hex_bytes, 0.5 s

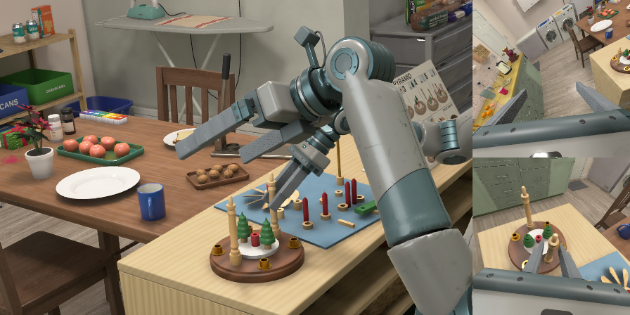R 19 754 1725, -68 70 -18, -26 0 96, 37. L -60 385 1077, -76 52 40, 61 36 70, 128. Base. Camera 876, -3 35 94, 100 9 0

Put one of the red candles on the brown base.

6A48D848C800800800B52800800800800800800000800800800
